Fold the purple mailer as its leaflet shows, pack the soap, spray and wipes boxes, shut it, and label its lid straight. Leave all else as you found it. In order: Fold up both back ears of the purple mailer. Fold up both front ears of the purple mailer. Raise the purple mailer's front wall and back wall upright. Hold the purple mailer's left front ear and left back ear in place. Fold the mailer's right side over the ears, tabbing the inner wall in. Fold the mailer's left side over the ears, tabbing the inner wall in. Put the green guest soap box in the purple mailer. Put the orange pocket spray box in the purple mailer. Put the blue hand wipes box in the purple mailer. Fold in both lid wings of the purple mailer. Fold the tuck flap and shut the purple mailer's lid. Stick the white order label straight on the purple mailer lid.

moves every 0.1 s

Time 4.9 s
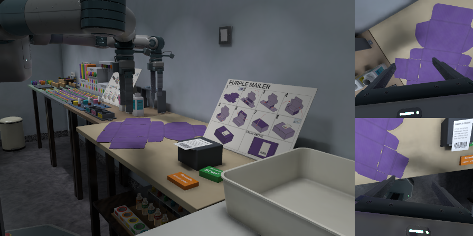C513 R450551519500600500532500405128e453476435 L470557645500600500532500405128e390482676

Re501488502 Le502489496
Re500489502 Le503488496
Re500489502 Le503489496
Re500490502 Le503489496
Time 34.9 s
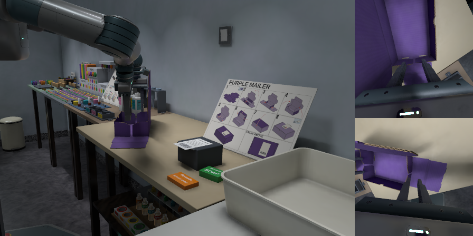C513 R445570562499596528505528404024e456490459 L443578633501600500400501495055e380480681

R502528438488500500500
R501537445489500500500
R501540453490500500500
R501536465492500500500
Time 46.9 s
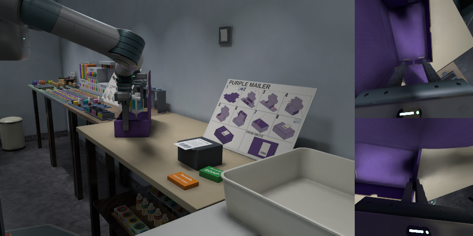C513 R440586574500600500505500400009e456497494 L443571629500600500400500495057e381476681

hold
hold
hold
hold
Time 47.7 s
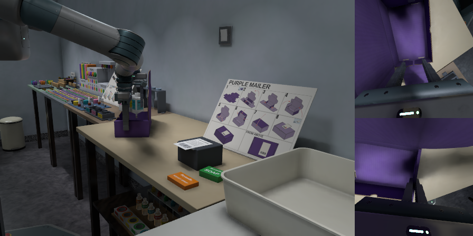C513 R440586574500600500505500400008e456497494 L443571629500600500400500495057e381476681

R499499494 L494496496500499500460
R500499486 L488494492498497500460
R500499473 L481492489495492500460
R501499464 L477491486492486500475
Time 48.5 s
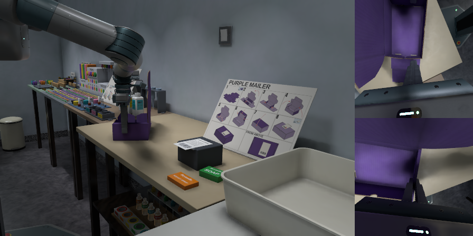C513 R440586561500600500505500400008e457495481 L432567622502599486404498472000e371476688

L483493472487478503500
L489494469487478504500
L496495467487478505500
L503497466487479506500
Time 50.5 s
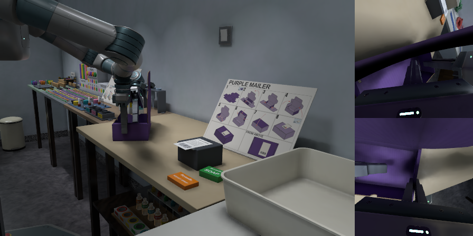C513 R441586560500600500505500400008e457495481 L450582581506568427492427432000e376508671

L508521451494494506500
L505521456
L503520466499498501500
L500519475
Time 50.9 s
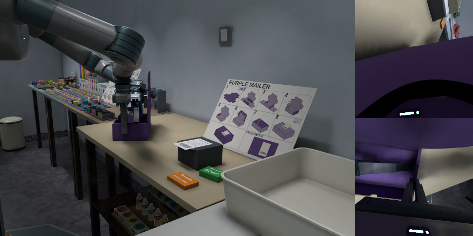C513 R441586560500600500505500400008e457495481 L452588568507564424499423436000e381515662

L500516484
L500512490
L499510495
L499508497
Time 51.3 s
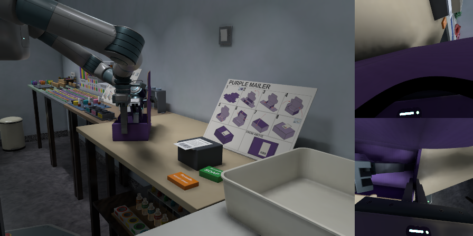C513 R441586560500600499505499400008e457495480 L452593563507564423500423436000e381518658

L498507497
hold
hold
hold
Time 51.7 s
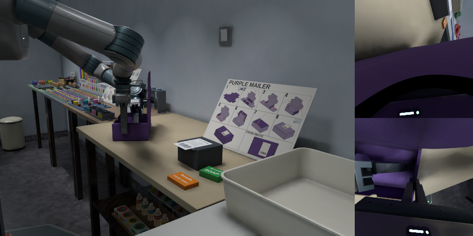C513 R441586560500600500505500400008e457495480 L452593563508564423499423436000e381518658

R499499501500499500510
hold
hold
hold
R500496499
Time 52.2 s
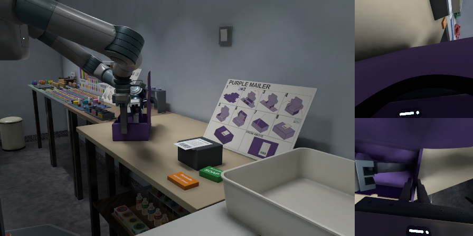C513 R440586560500600499505499400018e457495481 L452593563508563423499423436000e381519658

R500489499
R500475498
R500459498
R500459495
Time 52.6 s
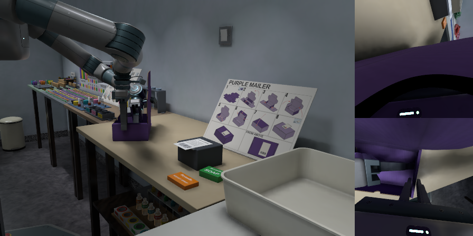C513 R440582560500600499505499400018e458492480 L452593563508563423499423436000e381519658

R499475491
R498495489
R498507492
R499511495
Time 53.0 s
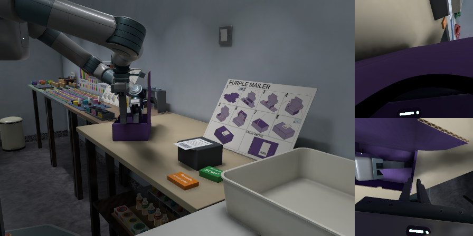C513 R440575558501600500505500400018e459489477 L452593563508564423499423436000e381519658

R499512498
R500516498
R500520498
R500524498
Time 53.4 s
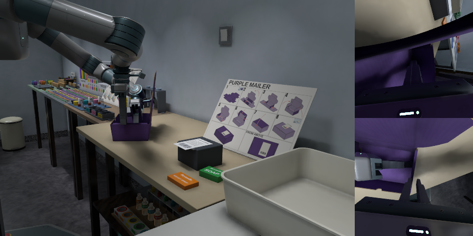C513 R440576558500600501506501400017e459489477 L452593563508564423499423436000e381519657

R500526497
R500527497 L499505498
R500527497 L499505499
R500528497 L498505500
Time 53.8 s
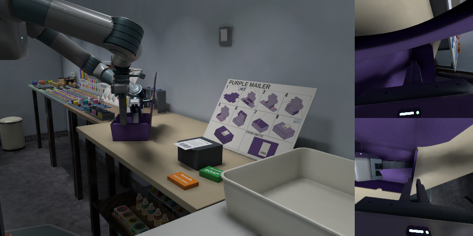C513 R440576558500600502506502400017e458490476 L452593563508564423499423436000e381519657

hold
R501501500500500500500 L501501500500500500500
hold
hold
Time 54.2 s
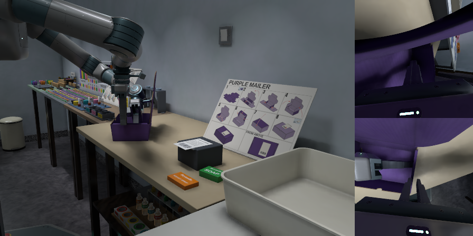C513 R440576558499600502506502400018e458490476 L452593563508563423499423436000e381519658

hold
hold
R500501498498501499500 L499500499
R499501496 L498499498502501500500
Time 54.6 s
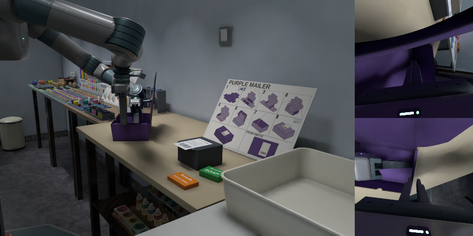C513 R440576558500600502506502400018e459490476 L453593563508563423499423436000e381519658

R499500496498501499500 L498499497
L498499495
L498501496
R499502498 L498502497
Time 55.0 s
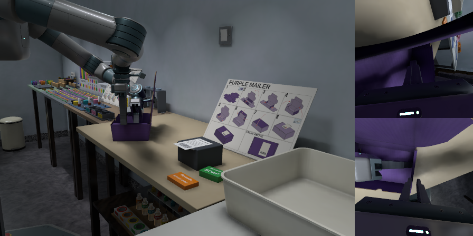C513 R441575557500600500505500400018e459489476 L453593563507564424499424435000e382518658

R499505499 L498505498
R499509500 L498508498
R499513500
R499516499
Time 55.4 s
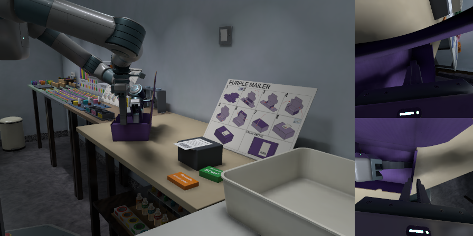C513 R441576557501600500505500400018e459489476 L453593563507564424499424436000e382518657

R499519499
R499522499 L498507497
R499523498
R499524498 L498507498
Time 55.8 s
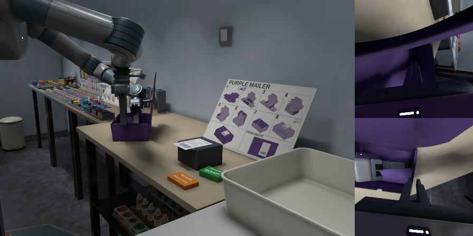C513 R440576557500600501505501400017e458490476 L453593563508564424498424435000e382519657

R499525498 L498507499
L498507501
L498507502
hold
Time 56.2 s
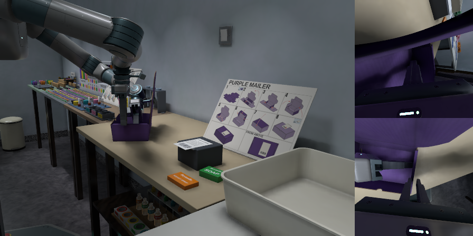C513 R440576558500600502505502400017e458490476 L453593563508564424498423436000e382519657

hold
hold
hold
hold
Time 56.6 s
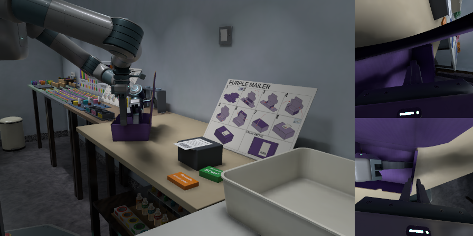C513 R440576558500600502505502400017e458490476 L453593563508564423498423436000e381519657

hold
R499525498 L498506502
R499526498 L498505503
R499527498
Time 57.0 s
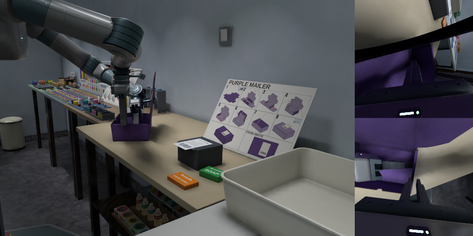C513 R440576558500600502505502400017e458490476 L453593563508564423498423436000e381519657

hold
hold
R499528498
R501501501500500500500 L501501501500500500500
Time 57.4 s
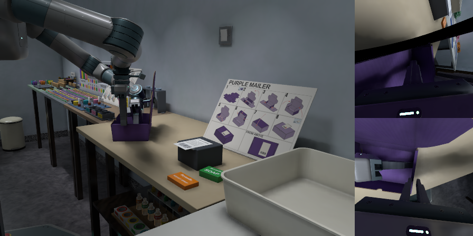C513 R440576558500600502505502400016e458490476 L453593563508564423498423436000e381519657

hold
hold
hold
hold
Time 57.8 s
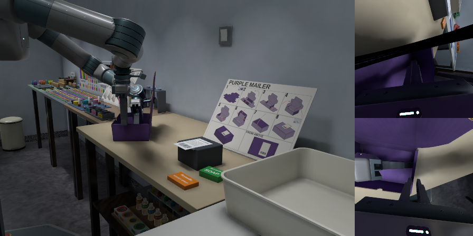C513 R441576558500600502505502400018e458490476 L453593563508563423499423437000e381519657

hold
R498501498499501500500 L498496503502500500524
R498500497497501499500 L497489509502501501500
R498502496 L495478522504501501500
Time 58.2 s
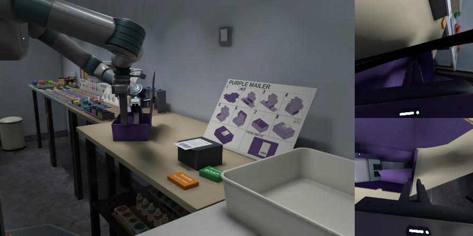C513 R441576558500600502505502400018e458490476 L453593563508564423499423436001e381518658

R498504497 L493470536506501501500
R498508498 L490468551510500501500
R498511498500500500497 L488470561514500501500e492455539
R498514497 L488475568517500502500e492452538
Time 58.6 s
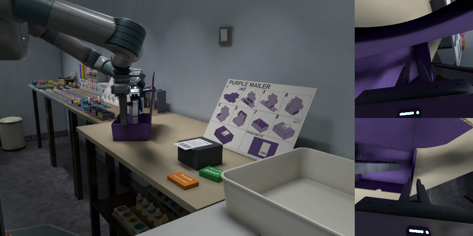C513 R441576557501600500504500400018e458490476 L451584575506569428499428431024e379508669

R498515497 L488477572519500502500e491452535
L489480574519500503500e489456531
R498515496 L489481576520500503500e488459527
L490485577520500503500e488461524
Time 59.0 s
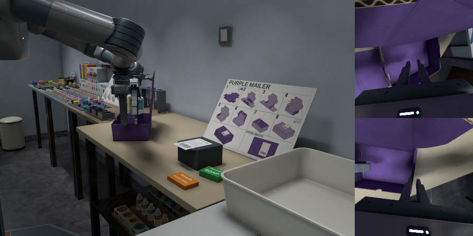C513 R441576558501600502504502400017e458490476 L447577597505582443501443418024e375493680

L490490577520500502500
L492498578520500502500
L492506578520500502500
L493515577521499503500
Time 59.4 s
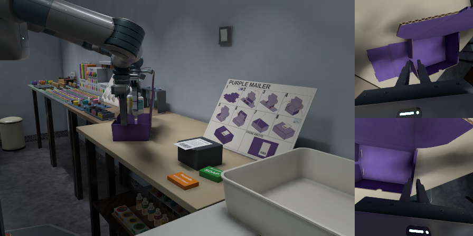C513 R441576558501600502504502400016e458490476 L444574622504592462502462408024e370484686

L493522576521499503500e496490505
L494527571520499502500e499495502
L495530564518500502500e501501499
L496528549e501505498
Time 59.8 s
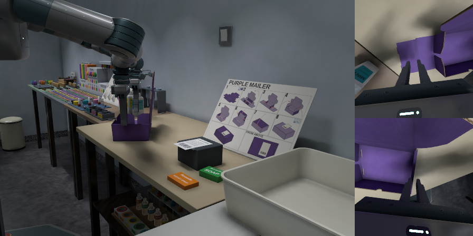C513 R441576558501600502504502400016e458490476 L442582648501599485504485401024e369482688

L498524532507500501500
L499516516
hold
L500502501
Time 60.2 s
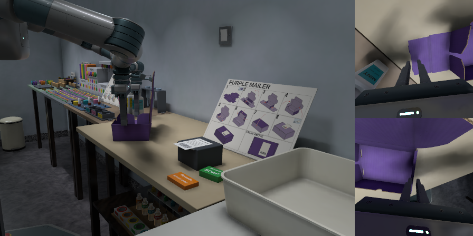C513 R441576558501600502504502400016e458490476 L441589656500600491504491401024e369483687

hold
hold
L500508499
L499516498500499500500
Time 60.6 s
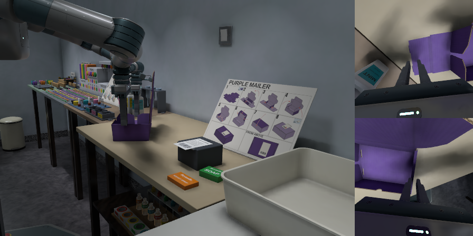C513 R441576558501600502504502400016e458490476 L441590657500600491504491400024e369484687

L499520497
L500518497
L500513497
L500507496
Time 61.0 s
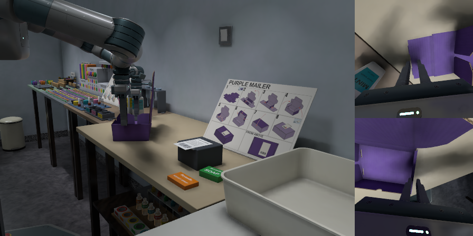C513 R441576558501600502504502400016e458490476 L441595656500600491505491401024e370487685

L500503494
L500502492
L500502491
L500500491
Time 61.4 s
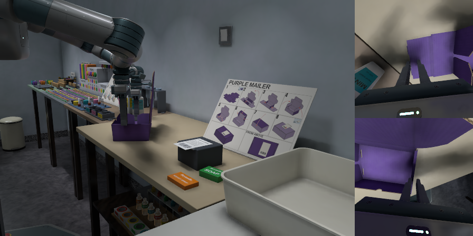C513 R441576558501600502504502400016e458490476 L441595655500600492505492400023e370487685

L500498493
L500496494
L500492494
L500487494
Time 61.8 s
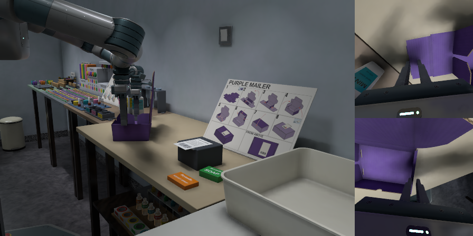C513 R441576558501600502504502400015e458490476 L441594655500600492505492400026e370487685

L500481491
L501477488
L501473483
L501472478e504486502
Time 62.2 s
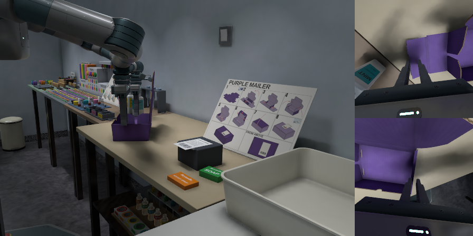C513 R441576558501600502504502400015e458490476 L441587653500600493505493400026e370484687

L501472472
L501474465
L502480460
L502486459
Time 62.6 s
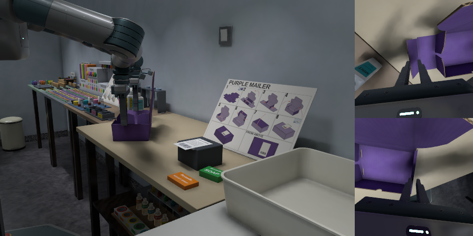C513 R441576558501600502504502400016e458490476 L441578644500600493505493400026e372479687

L501489472500500500500
L500491491501501500500
L499494517503501500500
L498497538504500500500e490492508
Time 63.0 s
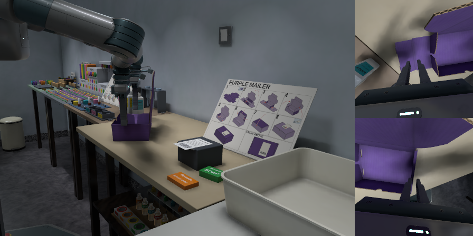C513 R441576558501600502504502400016e458490475 L442576642500600495504495400024e374478686

L497503551505500500500
L497509555506500500500
L498516547
L499523536
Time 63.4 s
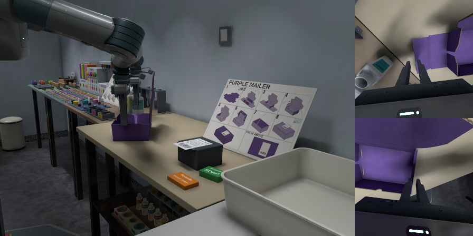C513 R441576558501600502504502400016e458490475 L441578657500600500504500400024e369477688

L499530521
L499534510
L499533499
L498526492e507513492
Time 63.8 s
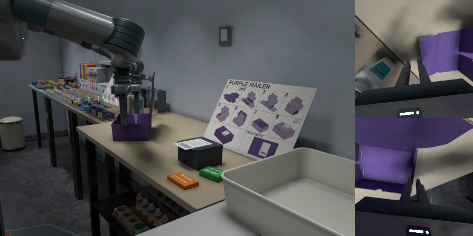C513 R441576558501600502504502400016e458490476 L440589662500600500504500400024e369482687

L498510485
L499494479
L500478471
L500469464
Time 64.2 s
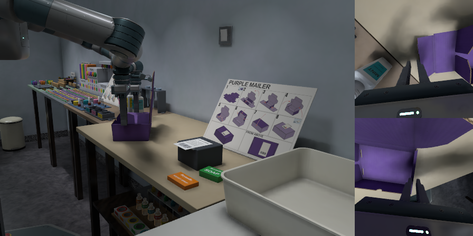C513 R441576558501600501504501400015e458490476 L440587657500600501505501400022e370482687

L500467458
L501469455
L502473457499500500500e514490494
L502479458497500500500e516492492
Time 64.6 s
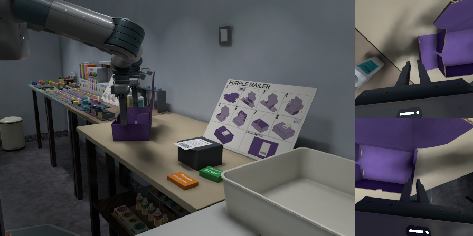C513 R441576558501600502504502400016e458490476 L441578644500600500504500400024e373479686

L502485459493500500500
L502489459489500500500
L502492460485500499500
L502495463484500499500
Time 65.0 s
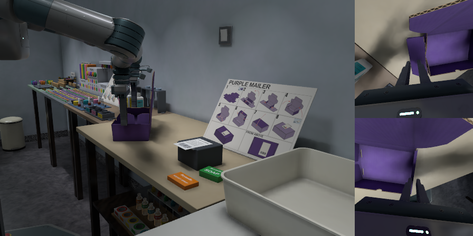C513 R441576558501600502504502400016e458490476 L441574631501599489504489401024e376478684

L502497473487500499500
hold
hold
hold
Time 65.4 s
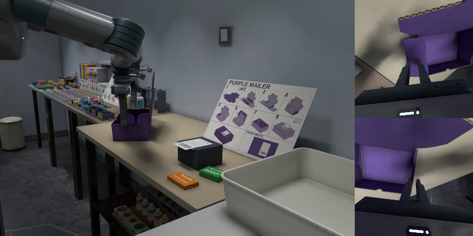C513 R441576558501600502504502400016e458490476 L442574626501598480504480402024e374480685

hold
L499504493495499500536
L498507487490499500500
L497510480487500500500
